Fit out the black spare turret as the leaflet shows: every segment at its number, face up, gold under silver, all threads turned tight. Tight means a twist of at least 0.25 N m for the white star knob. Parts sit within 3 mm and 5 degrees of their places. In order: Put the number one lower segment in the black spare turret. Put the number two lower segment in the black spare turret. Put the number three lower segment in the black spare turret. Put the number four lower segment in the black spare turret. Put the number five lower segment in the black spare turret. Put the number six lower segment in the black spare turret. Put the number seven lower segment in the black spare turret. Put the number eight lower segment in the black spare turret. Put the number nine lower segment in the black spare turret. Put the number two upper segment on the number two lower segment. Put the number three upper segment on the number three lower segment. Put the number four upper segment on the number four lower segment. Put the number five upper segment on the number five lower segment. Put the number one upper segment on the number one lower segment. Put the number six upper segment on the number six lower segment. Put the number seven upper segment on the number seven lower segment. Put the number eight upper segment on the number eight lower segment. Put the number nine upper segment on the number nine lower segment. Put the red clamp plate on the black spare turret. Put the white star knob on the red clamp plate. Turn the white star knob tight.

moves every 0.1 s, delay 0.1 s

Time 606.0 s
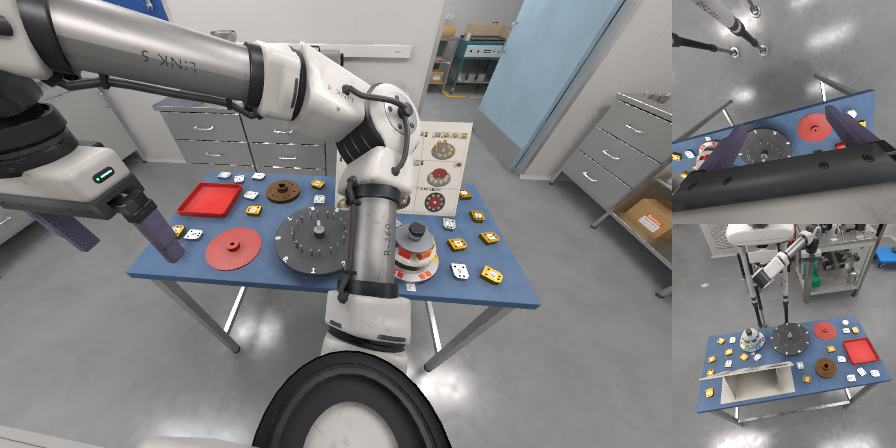C546 R436556293500600500401500514110e514532325 E508546

hold
B504497500
B513491500
B525482500
B536474500
B544468500
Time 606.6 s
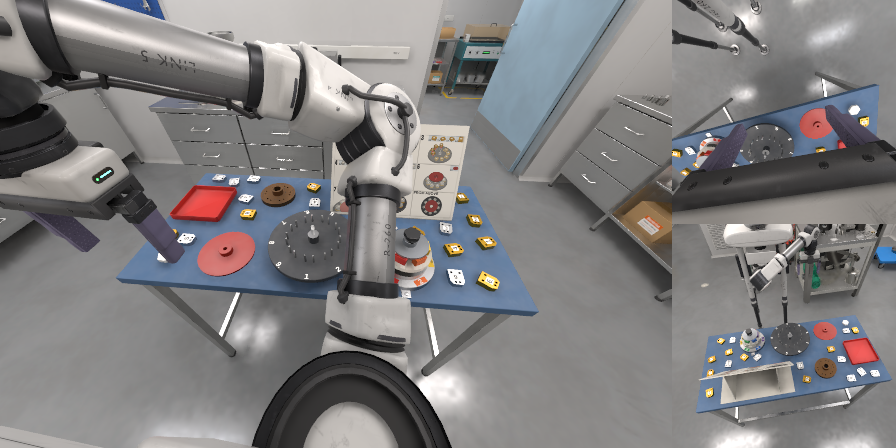C546 R436556293500600500401500514110e514532325 E508546

B548466500
B548466500
B544469500
B537474501
B526481501
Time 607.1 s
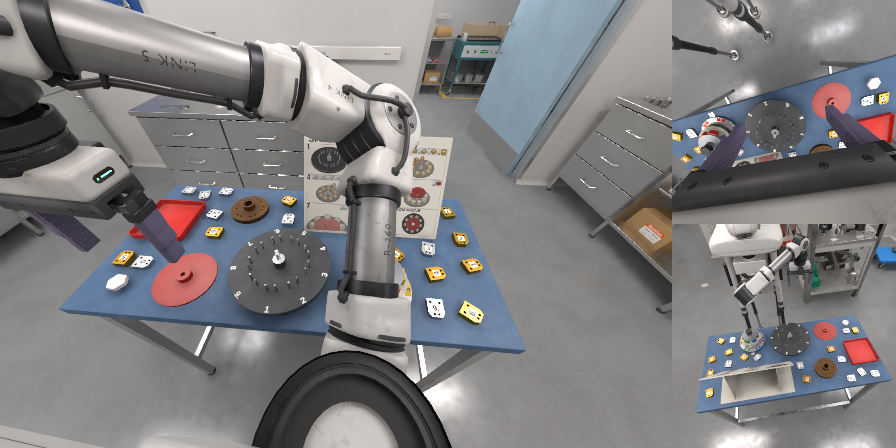C546 R436556293500600500401500514110e514532325 E508546

B513490500
hold
hold
hold
hold
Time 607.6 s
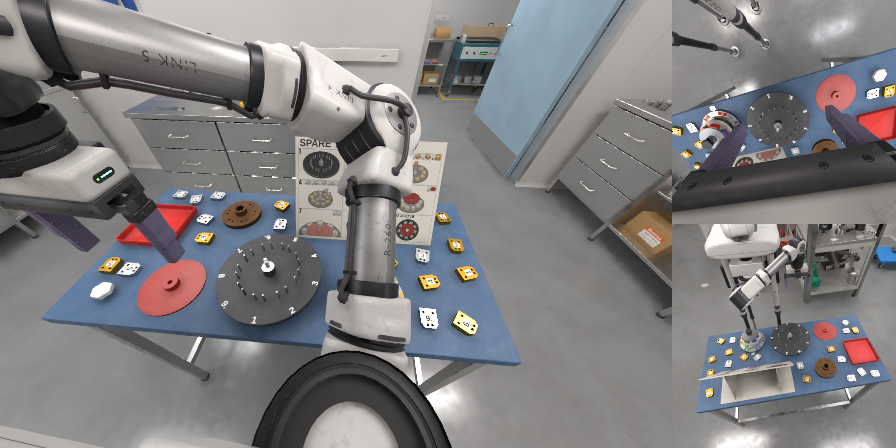C546 R436556293500600500401500514110e514532325 E508546

hold
hold
R501500500
R505500503500501500500
R511500507500503500500
R522500513500506500500
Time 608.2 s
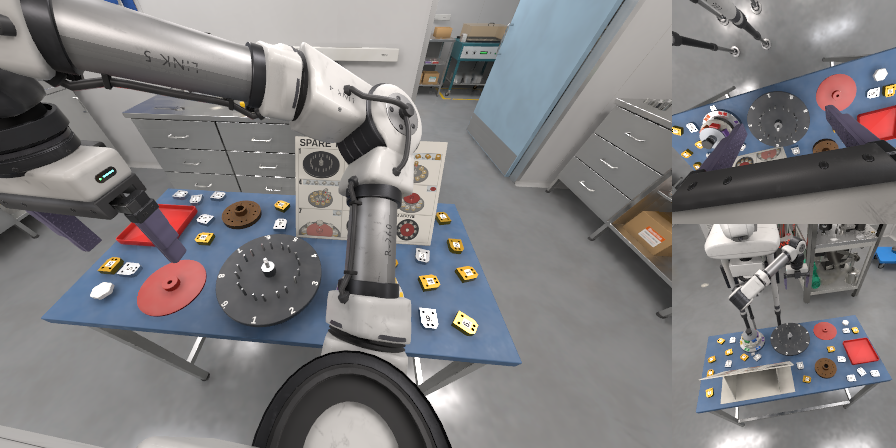C546 R437556294500600500401500514110e515532325 E508546

R533500519500508500460
R545500525500511500460
R553500528500513500460e561507481
R557500529500514499500e567501469
R559499527500514499500e564500462
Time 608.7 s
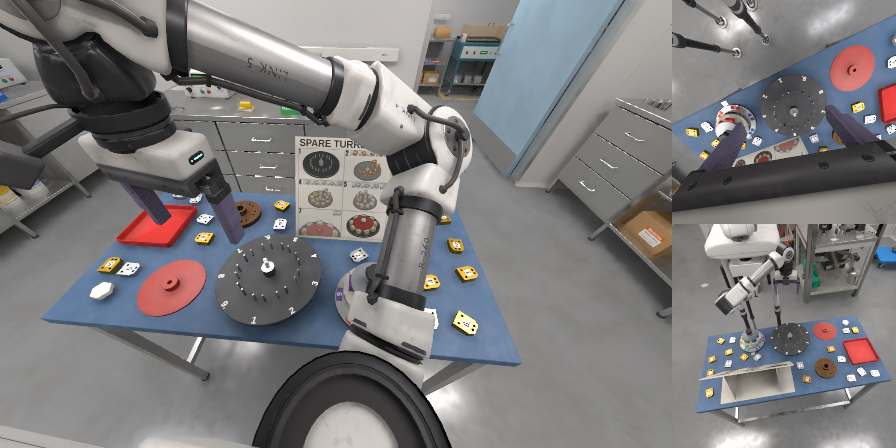C546 R459556306499600500406499533104e543537318 E508546

R560500526500514499460e560500456
R560501525500514500468e554502453
R561506523500514500500e549503449
R561513522500514499500e544502444
R562525520500514499500e539503441
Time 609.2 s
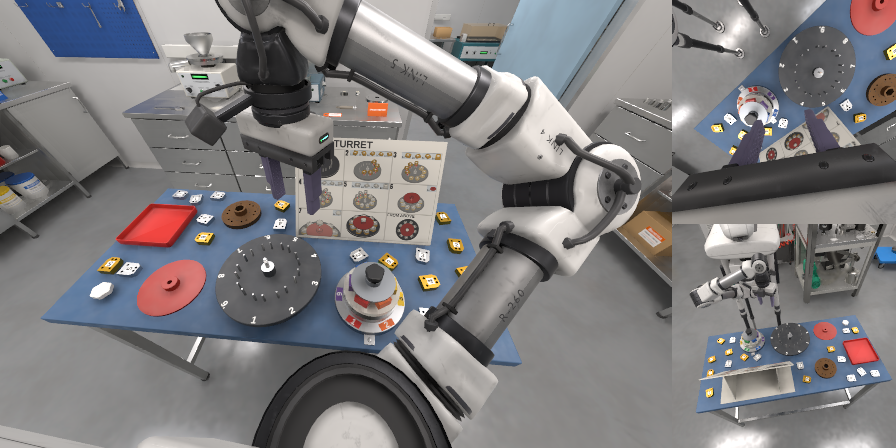C546 R491557320499600500417500556050e572539292 E508546

R562534518501514499500e535512445
R563541517501514500500e529513445
R563545515500514500500e524518450
R563546513500515500500e519517453
R563547512501514499500e514515457
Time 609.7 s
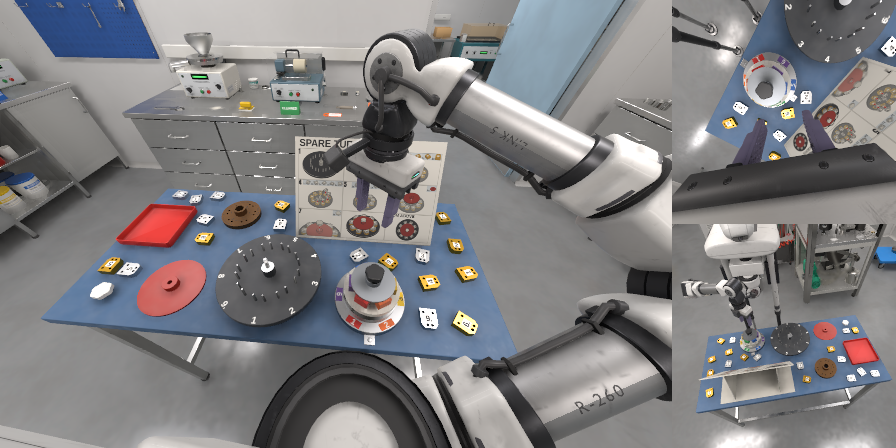C546 R521575329500600500433500574050e585545270 E508546

R564547510501514499500e512519462
R564547509500514500500
R565546508500514500500
R565547506501514499500
R564547504501514499500
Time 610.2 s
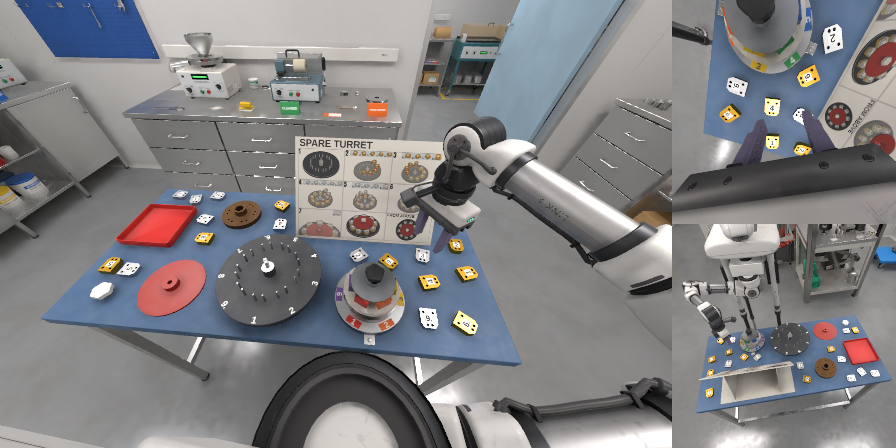C546 R559603334499600499456500590050e592560249 E508546

R562546503500514499500
R555542502500512499500
R546536501500510499500
R532525500501507499500
R519515501501505499500
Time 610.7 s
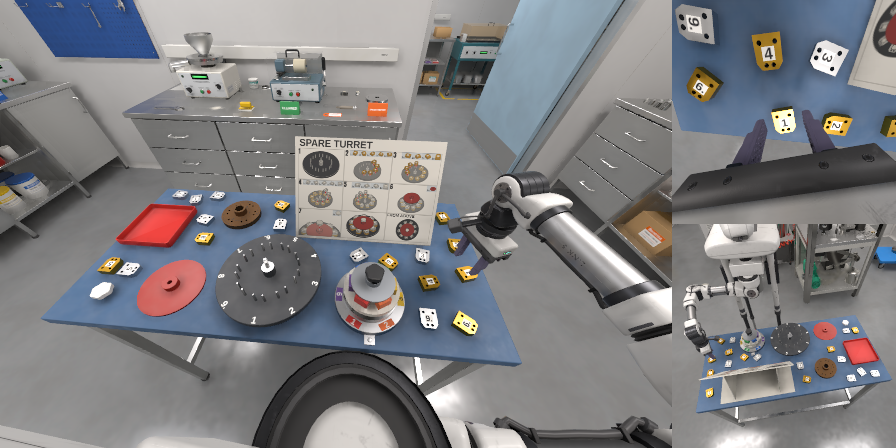C546 R588625334500600499477501597050e593571243 E508546

R508506501
hold
hold
R499500501
hold
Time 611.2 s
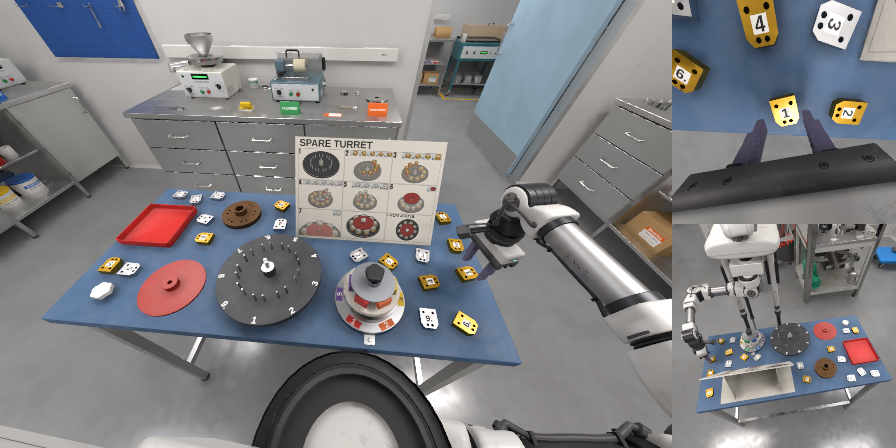C546 R591627334500600500480500598050e593572243 E508546

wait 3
R499500501
hold
R500500500
hold
R500503500
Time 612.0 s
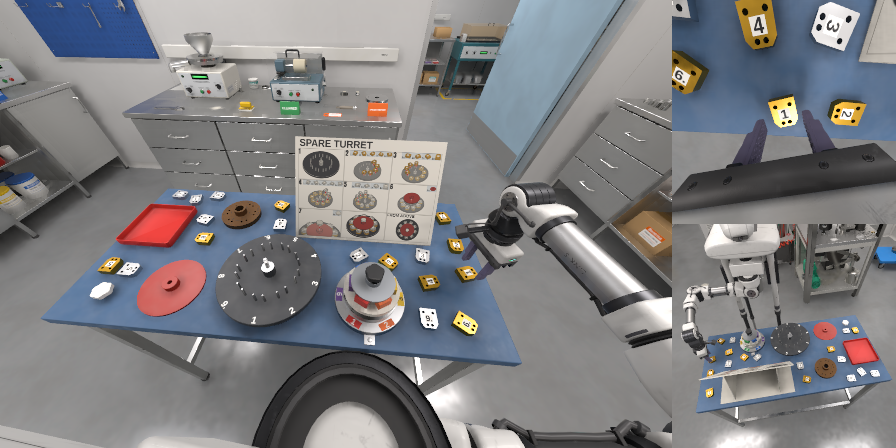C546 R591627334500600500479500598050e593572243 E508546

R499510500500499501500
R499516500
R500519500499499500500
R500516500
R499510500500500500500
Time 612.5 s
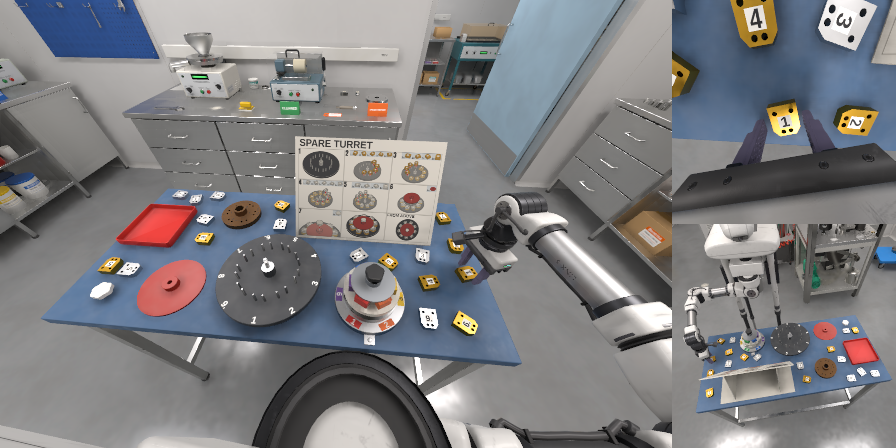C546 R591634334500600499478501598050e593575244 E508546

R500505500501500500478
hold
R500501500500500500500
hold
hold
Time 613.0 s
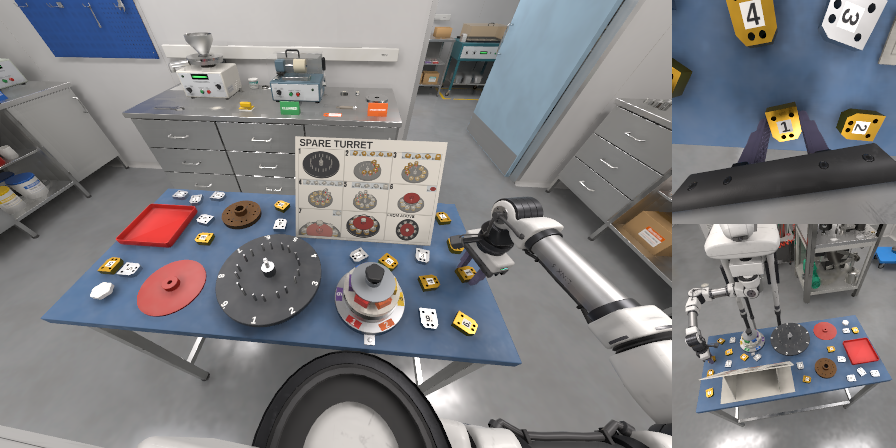C546 R591636334500600500478500598038e593576243 E508546

R500500500
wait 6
R501496500
R500490499
R494481499500502500500
R486474498500506500500
R474464497500511500500
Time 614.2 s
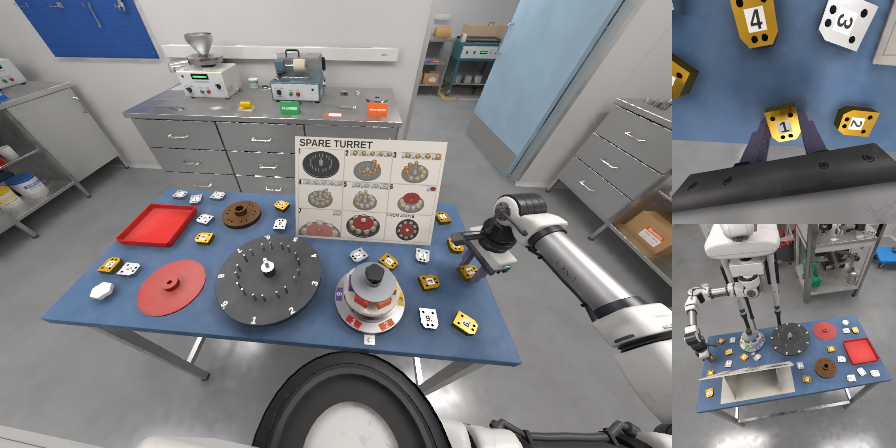C546 R589631334500600500480500598038e593572243 E508546

R461457496500515500500
R448453494499520500500
R439453492499524500500
R434457491499526500500
R433463490500526501500
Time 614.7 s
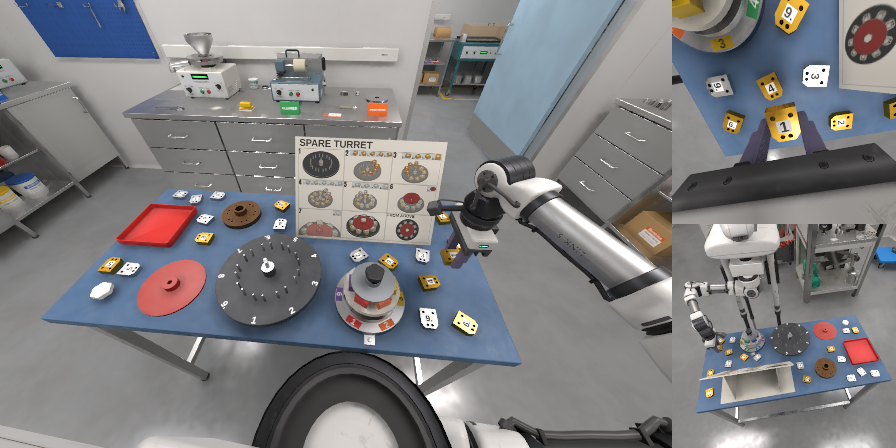C546 R564608331501600500515500599038e591556245 E508546

R433473490500526501500
R433482489500526501500
R433490489499527501500e492481528
R433496489499527501500e493489536
R434499488500526500500e492496544
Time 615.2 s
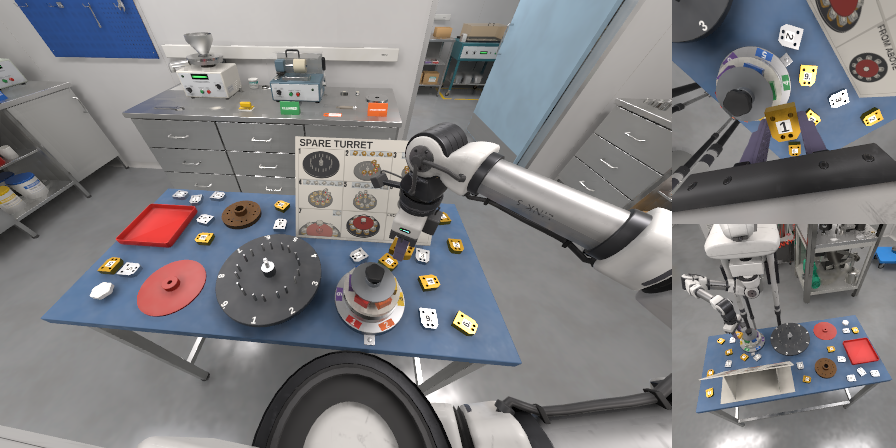C546 R529597325500600500559500581038e587544258 E508546

R434500487500526500500e490500551
R433500487500527501500e485502558
R433500487500527501500e478501563
R434502487500526501500e470506568
R434506486500526501500e462506569
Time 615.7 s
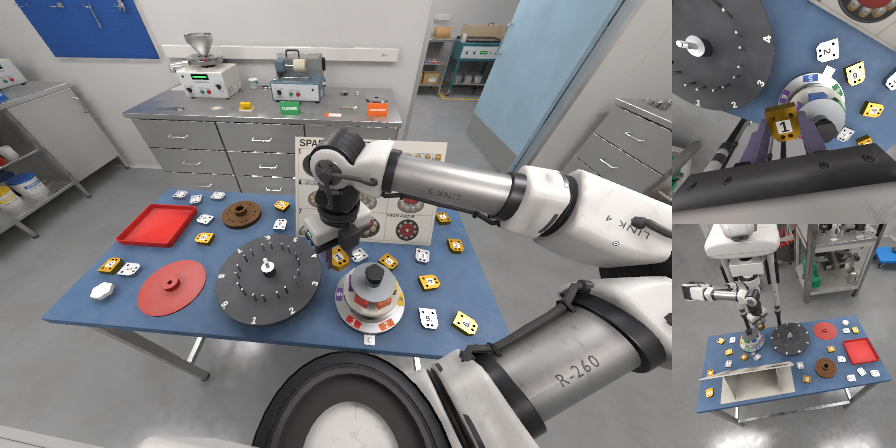C546 R494597318501600500590499544038e577544289 E508546

R434515485499526501500e453506568
R436524485499526500500e446505563
R443531486500523500500e446504552
R453532489500519500500e452512543
R467525492500513501500e465514530
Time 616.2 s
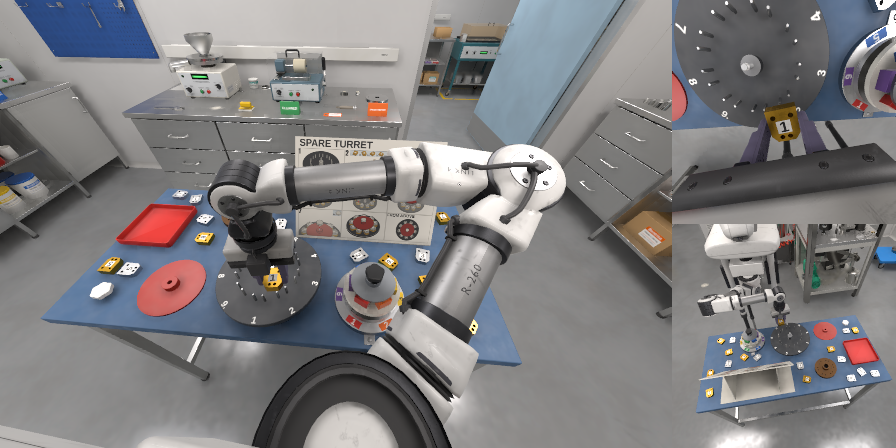C546 R462609311501600500600499501038e550547319 E508546

R480516495500508501500
R491507498
R497502499
hold
hold
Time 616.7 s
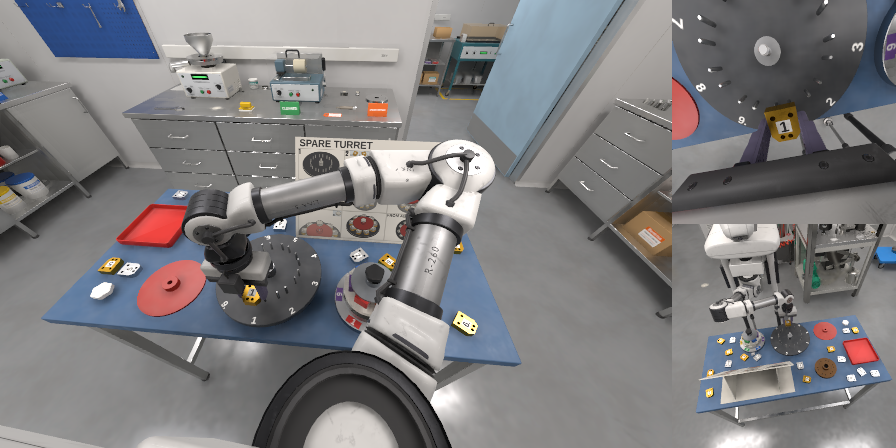C546 R455615309500600500600500491038e544549323 E508546

hold
R500501500
R500504499501500500500
R500505498
R500505498
R500505499
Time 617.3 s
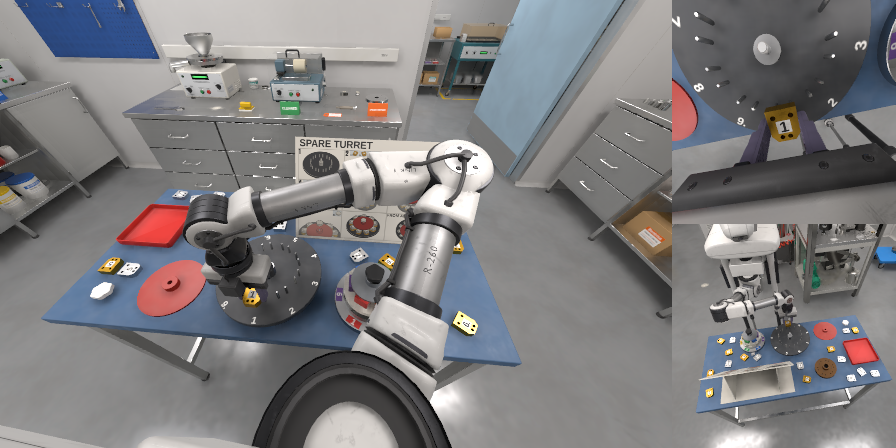C546 R455617308500600500600500491038e544549323 E508546

R500505499501499500500
R500505499
R500505499
R500505500
R500505500
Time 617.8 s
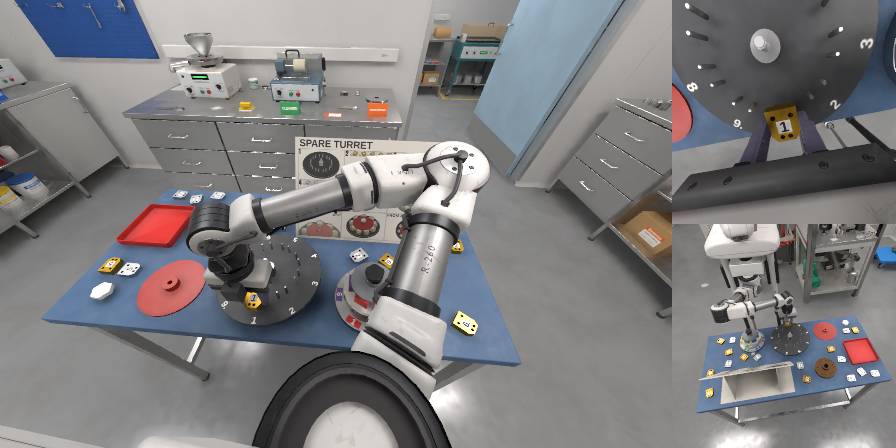C546 R455620308500600501600500492038e543550324 E508546

R500506500
R500505500
R500505500
R500505500
R500505500
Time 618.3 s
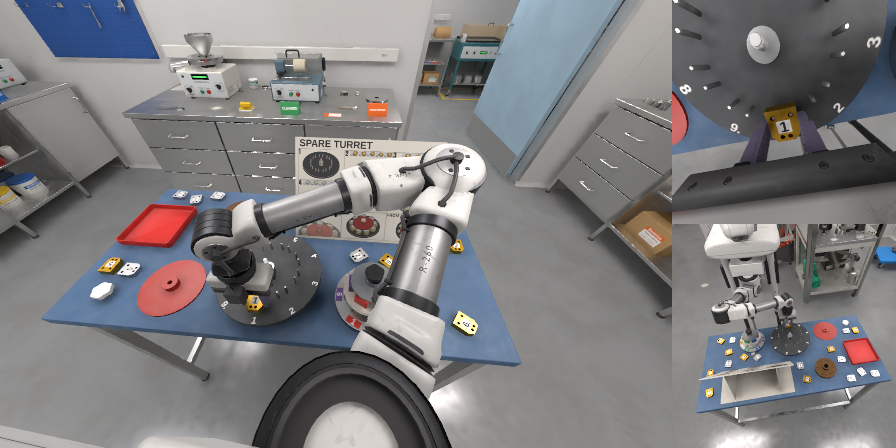C546 R455623308500600501600500492038e543551324 E508546

R500505500
R500506500
R500506500
R500505500
R500503500
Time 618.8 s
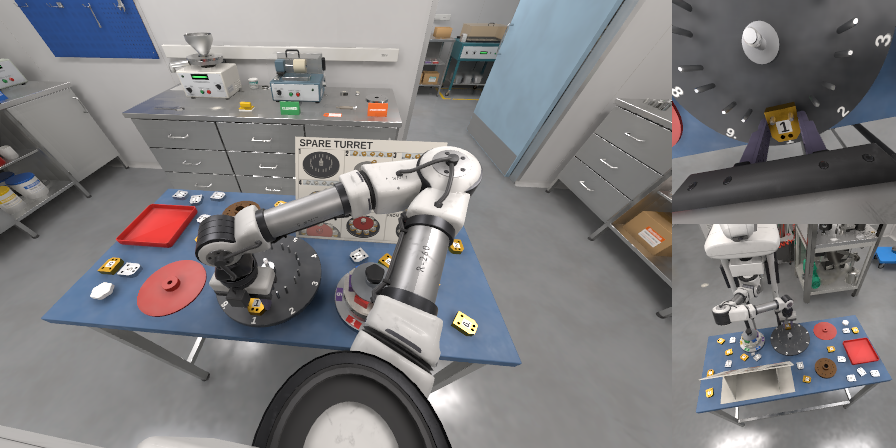C546 R455626308500600501600500492038e543552325 E508546

R500503500
R500500500
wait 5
R499500500500500500512
hold
hold
hold
hold
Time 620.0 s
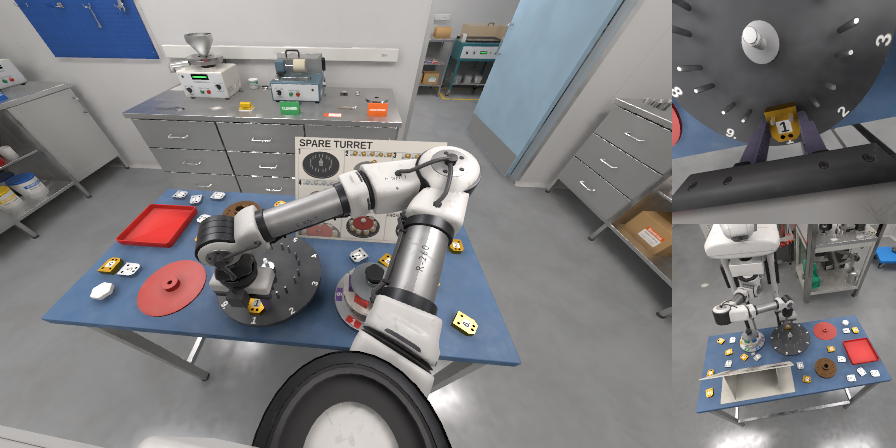C546 R455626308500600501600500492049e542552325 E508546

hold
hold
R501495500500501500500
R503487501
R511473504500504500500
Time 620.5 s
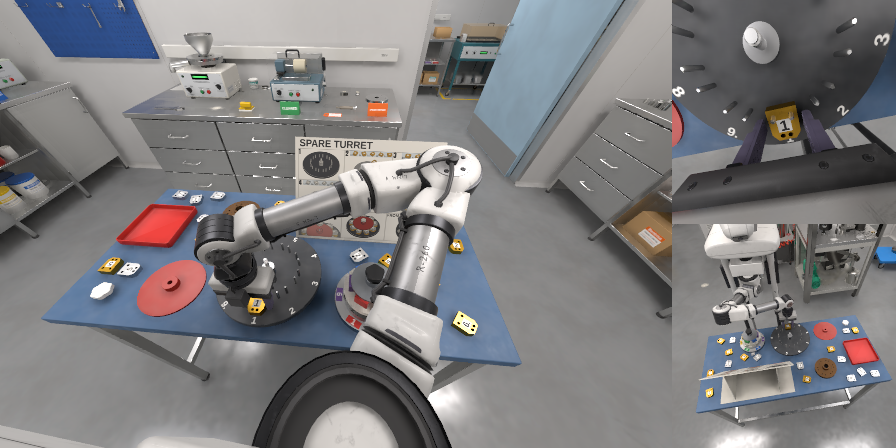C546 R455624308500600501600500491050e543551324 E508546

R522459508500507500508
R536452513500512500500
R548452517500516500500e551492456
R558463521499520500500
R563478523499521500500
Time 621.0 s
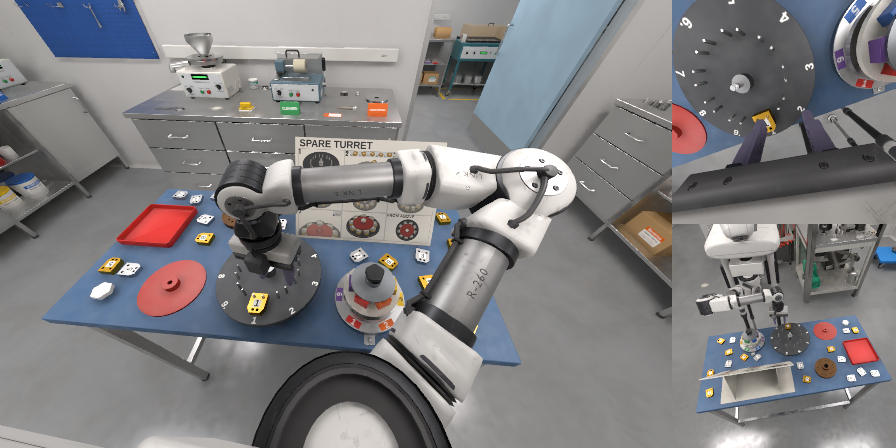C546 R475601316500600501595501468058e566546305 E508546

R564490523499522499500
R564496523500522499500
R565500523500522499500e530515452
R565501523500522500500
R565501523500522500500
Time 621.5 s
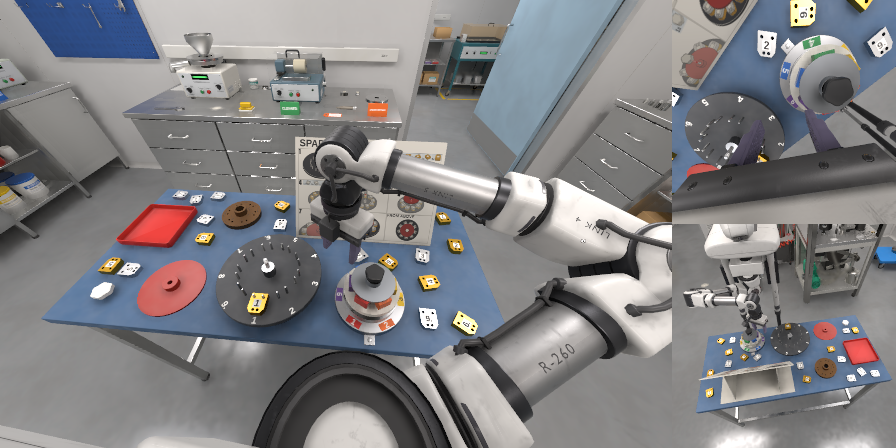C546 R509599328500600500575501434058e585552278 E508546

R565500523500522499500
R565500524500522499500
R565501524500522499500
R565501524500522500500
R566501524500522500500e503505489
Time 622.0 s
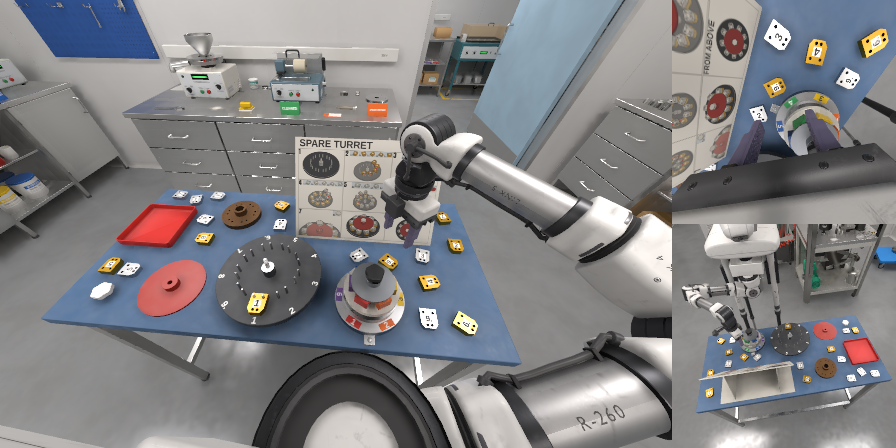C546 R543599340499600500543500410058e589555263 E508546

R566505523500522499500e502505495
R565510523500522499500e502507499
R564519524500522499500
R563529523500521499500
R556540521500519499500
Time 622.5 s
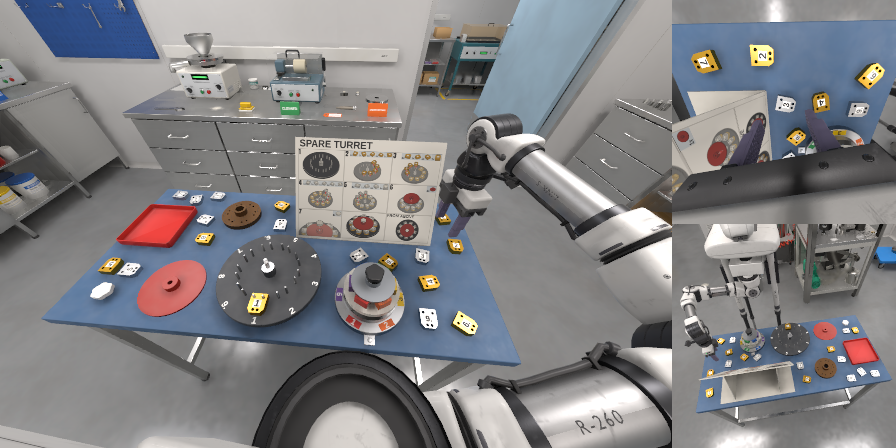C546 R576606353499600500506500400058e590559264 E508546

R546547517500516499500
R532547511501511499500
R518542507501506499500
R508532503
R503521501
